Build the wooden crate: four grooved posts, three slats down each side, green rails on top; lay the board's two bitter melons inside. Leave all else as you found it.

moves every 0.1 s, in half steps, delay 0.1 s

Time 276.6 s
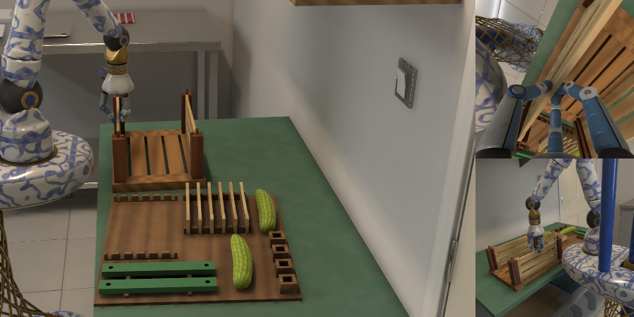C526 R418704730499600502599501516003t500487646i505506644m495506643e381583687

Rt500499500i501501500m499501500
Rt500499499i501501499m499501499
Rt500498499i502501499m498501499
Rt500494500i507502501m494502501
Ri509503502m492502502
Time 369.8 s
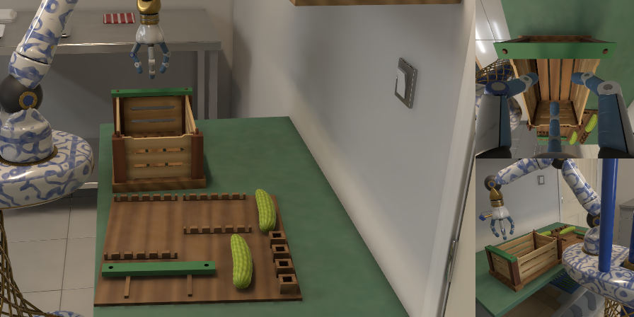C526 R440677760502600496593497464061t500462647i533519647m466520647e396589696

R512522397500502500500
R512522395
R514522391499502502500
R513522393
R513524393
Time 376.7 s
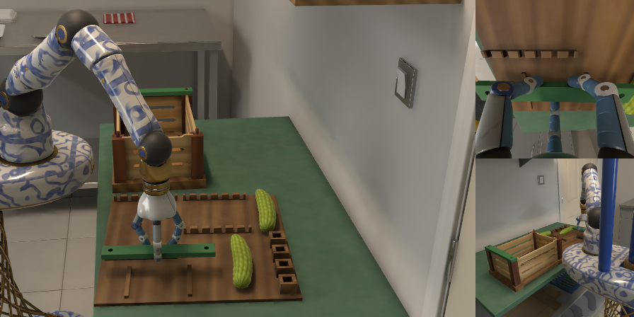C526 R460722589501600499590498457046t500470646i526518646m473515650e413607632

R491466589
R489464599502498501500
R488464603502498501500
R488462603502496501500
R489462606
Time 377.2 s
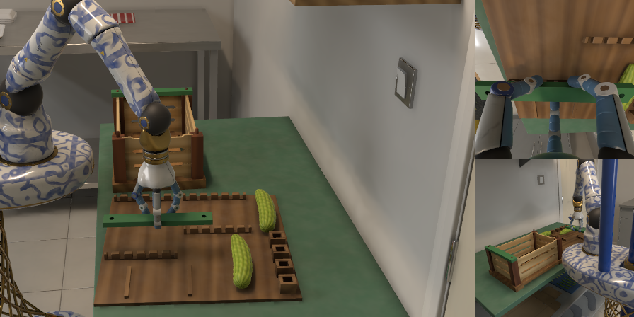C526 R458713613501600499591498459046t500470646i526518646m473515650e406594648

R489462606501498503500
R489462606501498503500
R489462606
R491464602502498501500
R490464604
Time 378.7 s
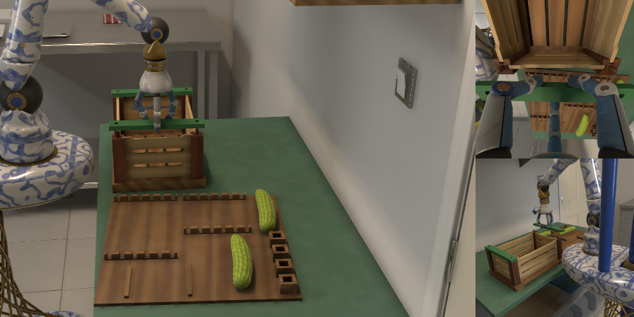C526 R450686691500600499593499464046t500470646i526518646m473515650e383582674

R498524518
R499518508
R499506502
hold
hold
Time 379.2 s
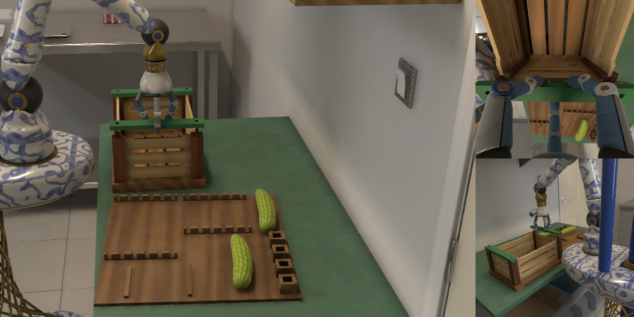C526 R450690695500600500593500464046t500470646i526518646m473515650e385582675

hold
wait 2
R499500502498498499500
R501502503494498498500
R501504503492498499500
R499504502492498499500
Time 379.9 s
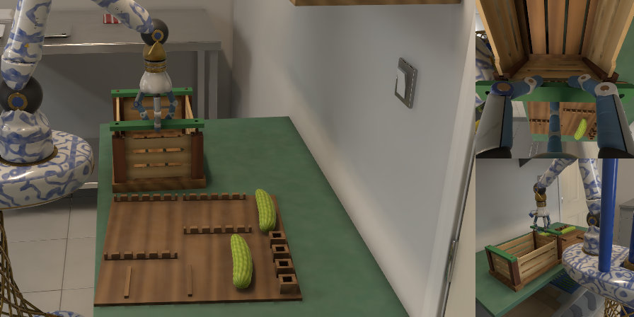C526 R450690695501600496594498465046t500470646i526518646m473515650e386582676

R499504502494498498500
R499504502494500498500
R499506502494500498500
R499508502
R499508502
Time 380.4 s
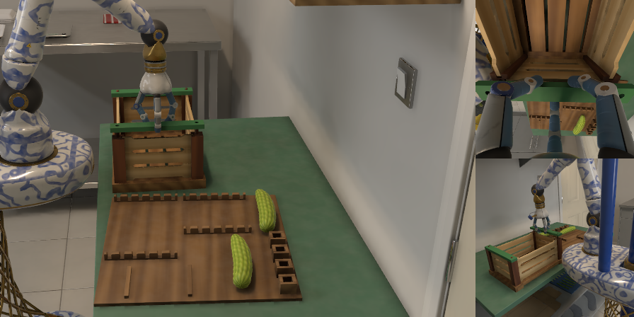C526 R450692695502600492594495466046t500470646i526518646m473515650e387583676

R500510500
R500512500
R500514500
R500516500
R500516500
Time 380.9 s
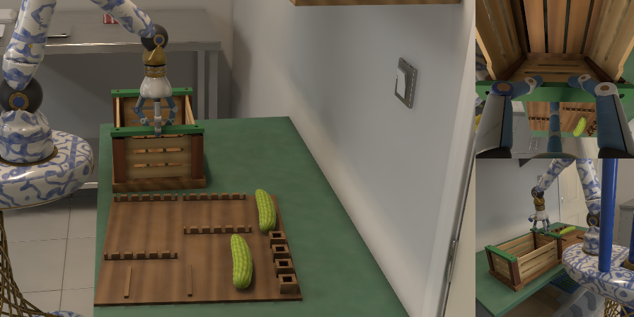C526 R450696695502600492594495466046t500470646i526518646m473515650e389583677

hold
hold
R500500500
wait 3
Rt500499500i501499500m506497498
Rt500501500i499500500m501500500
Rt500499500i501501500m499500500
Rt500499500i501502500m499501500
Rt500497500i502502500m499501499
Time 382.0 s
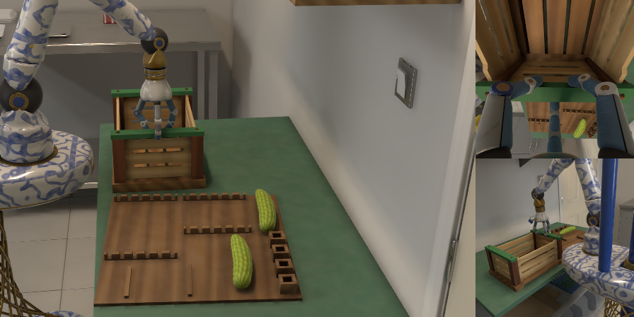C526 R450697696502600492594495466049t500468646i528518646m471516650e390584677

Rt500497500i503502500m498501499
Rt500490500i508504500m492505497
Rt500486500i513506500m487508497
Rt500483501i516508501m485509498
Rt500485501i515507501m487507499
Rt500492500i508504500m493504499
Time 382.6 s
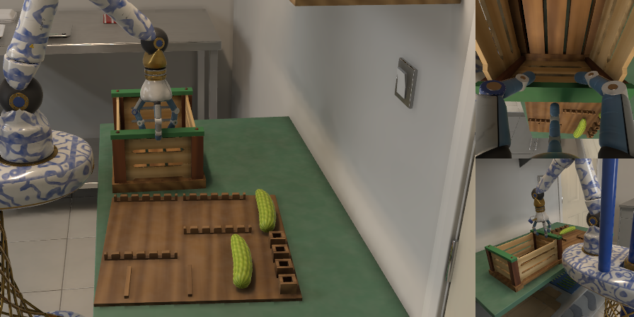C526 R450697696502600492594495466082t500451647i542525647m458524647e390584677

Ri502501500
hold
R499500502
R499488502
R499468502
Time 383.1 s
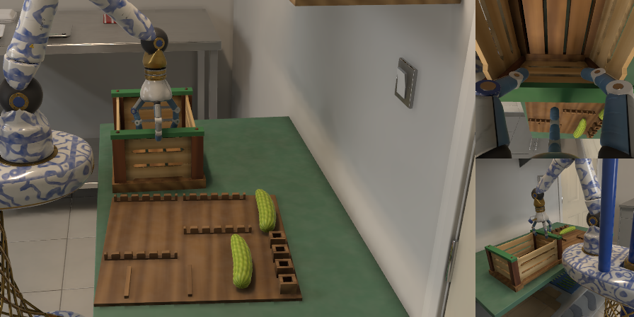C526 R450696696502600492594495466092t500446646i547527647m453527646e390584677

R503450499
R509440499499498502500
R527446496499496502500
R544464493502492501500
R562484490502490501500
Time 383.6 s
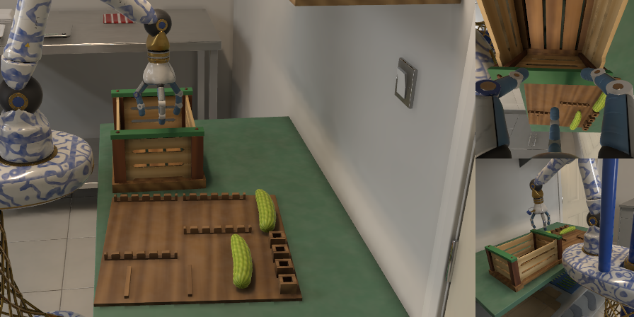C526 R455683695502600492595496469092t500446646i547527647m453527646e387583676

R573500488501490503500
R582514486501488503500e573526494
R595520484504486501500
R605522481504484499500
R607524481504482499500
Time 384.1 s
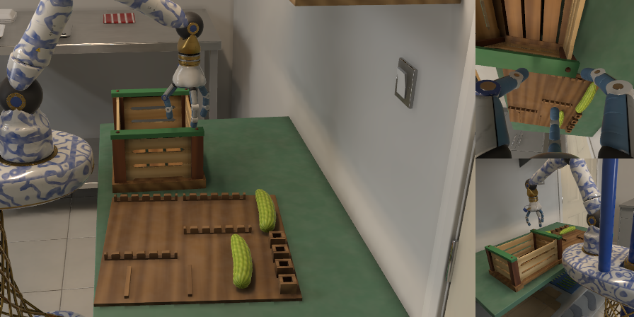C526 R478686691500600495598499481092t500446646i547527647m453527646e407591675

R609524482504482499500
R609524482504484499500
R607524481503484497500
R604526483503484497500
R595534484503484499500
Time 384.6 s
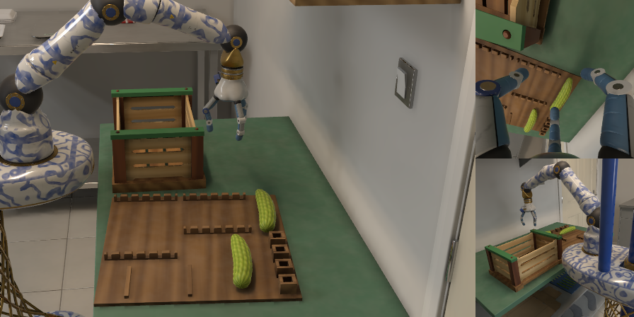C526 R506692686500600498600500496092t500446646i547527647m453527646e430610673

R586550485503486499500
R573566489503490497500
R555578492501492496500
R535578494
R519568500501498498500
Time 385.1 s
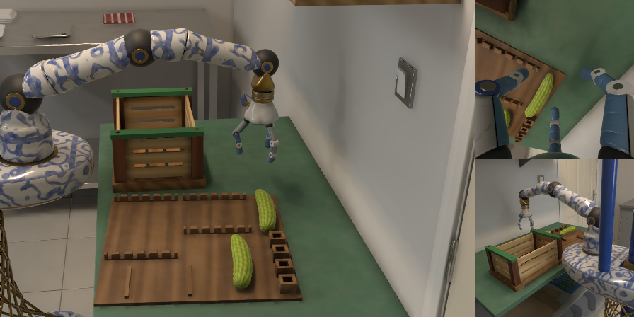C526 R523709683499600500600501505092t500446646i547527647m453527646e444635674

R508546501
R502520501
R500504500
hold
hold
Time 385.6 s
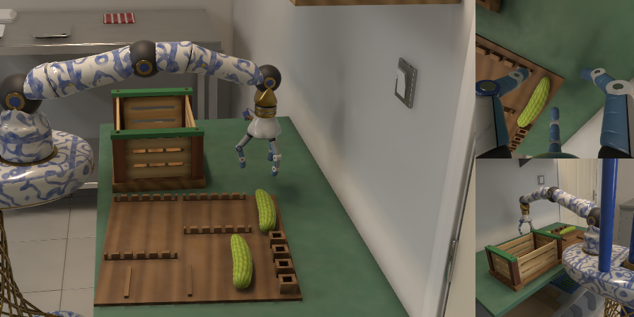C526 R524715683500600500600500506092t500446646i547527647m453527646e445639674

B500497500
B500488500
B500475501
B499463501
B499455502
B499451502
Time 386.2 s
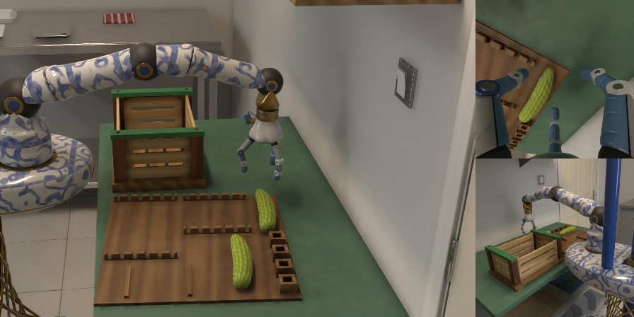C526 R526715672500600500600500506092t500446646i547527647m453527646e447639659

B500452502
B500458501
R499500502 B499468501
B499479501
hold
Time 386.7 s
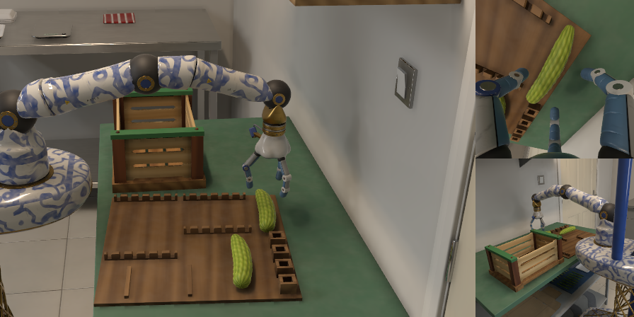C526 R529715651500600500600500507092t500446646i547527647m453527646e450639641

hold
hold
hold
hold
hold
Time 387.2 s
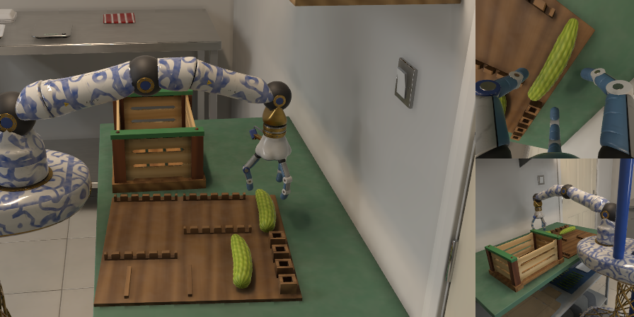C526 R529715650500600500600500507092t500446646i547527647m453527646e450639640

hold
hold
hold
R503518499
R506538495501498498500
R506548495
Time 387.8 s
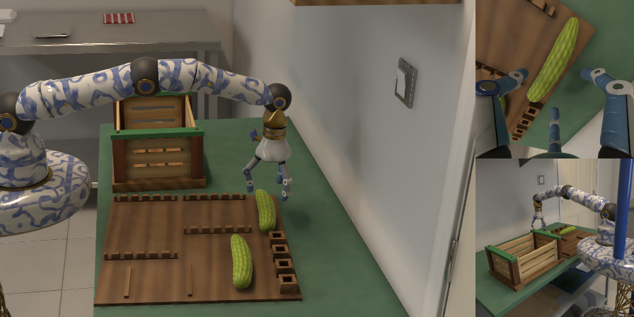C526 R530719650500600500600500507092t500446646i547527647m453527646e451641640

R503548497
R502548501
R502544501
R498536499
R496526499
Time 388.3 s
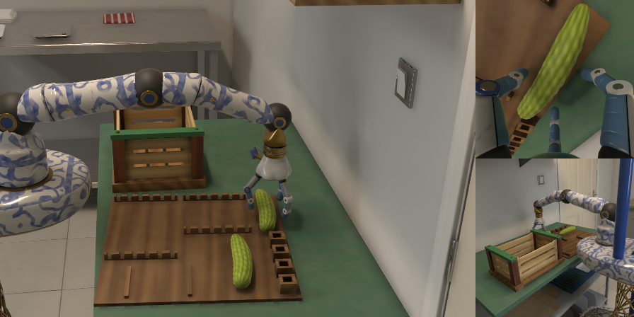C526 R530731650501600500600499508092t500446646i547527647m453527646e452647640

R498514499
R500504500
hold
hold
hold
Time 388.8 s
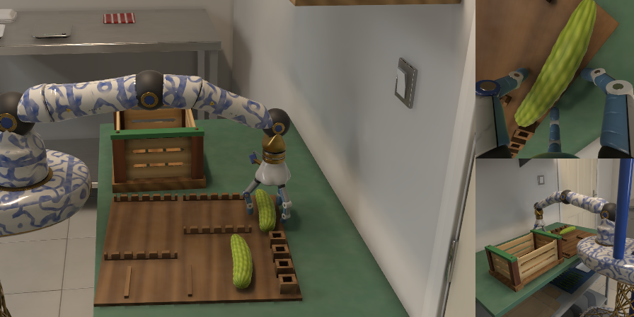C526 R530733650501600500600499508092t500446646i547527647m453527646e452648640

hold
hold
R501500498
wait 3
Rt500506500i496497500m505497500
Rt500512500i491494500m510494500
Rt500512500i490494500m511494500
Rt500512500i490494500m510494500
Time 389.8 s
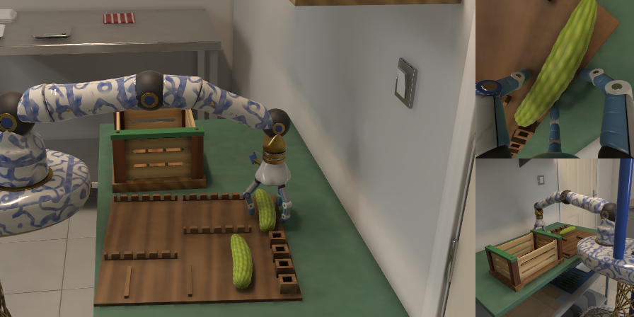C526 R530733650501600500600499508078t500454646i541524647m459523646e452648640

Rt500512500i489494500m510494500
Rt500512500i489494500m510494500
Rt500497500i489494500m510494500
Rt500503499i497498499m503498499
Rt500511496i493494496m508494496
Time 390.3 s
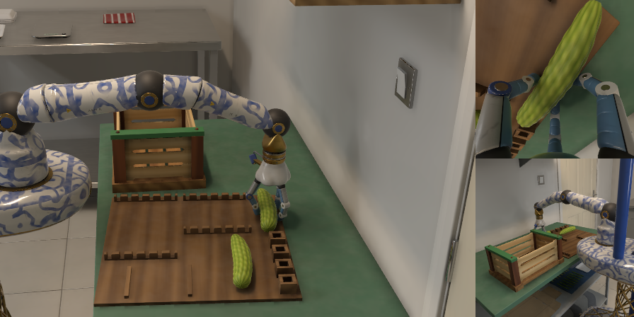C526 R530733650501600500600499508053t500462647i527517647m472517647e452648640

Rt500521494i488491494m512491494
R500486500t500521493i485489493m515488493
R500466500t500520494i486488494m514487494
R498440499i490488495m513485494
R496418501t500518494i492487495m509486495
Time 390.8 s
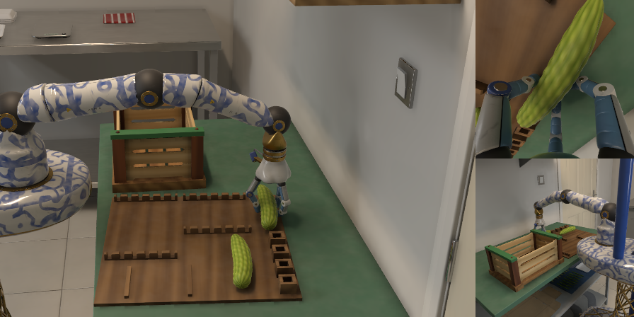C526 R530729650501600500600499508044t500466646i521516644m477517644e451644640

R491402503i493487496m508485495
R487396507
R478394516t500519494i494486496
R466402529
R451414543499498502500i495486496m507485495
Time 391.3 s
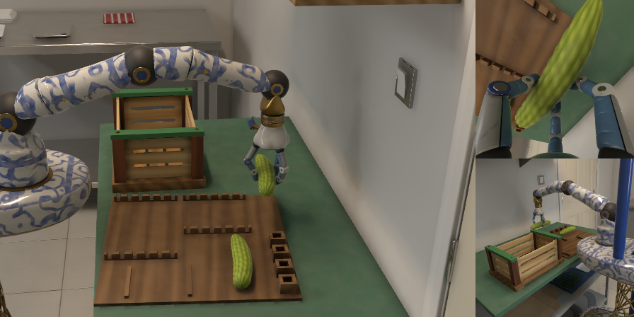C526 R526703652501600500600499507043t500465647i522515645m477516644e445626641

R436428555
R429448566499498502500i495487496m505485495
R423466572
R422478574499498502500i496487496m505485496
R419484575
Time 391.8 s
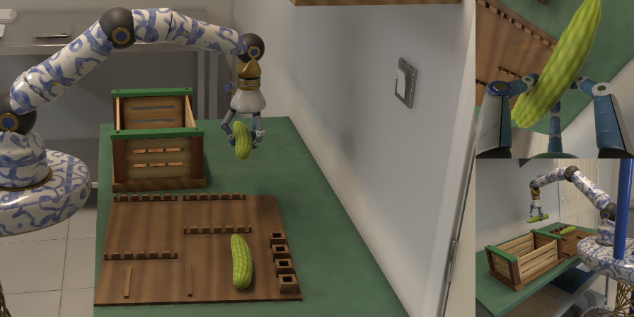C526 R508689669501600500600499509044t500464647i522514645m477515644e431607646

R418486575501496503500t500521493i497487497m504484496
R419486575
R419486575499498502500i498486497m504485496
R419488577499498502500
R419488575
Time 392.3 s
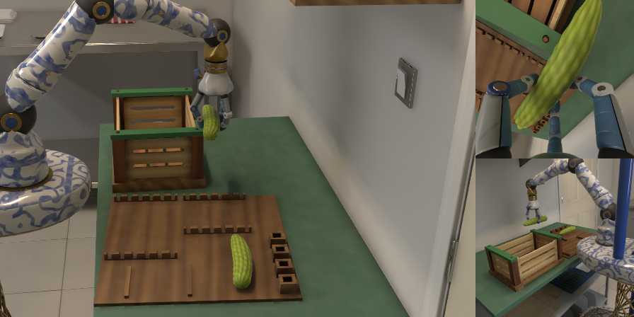C526 R487685689501600500599499511044t500464647i522514645m476514645e418596653

R420488573499498502500
R419486575499496502500
R419486575
R419488575e474490517
R421486576501498503500
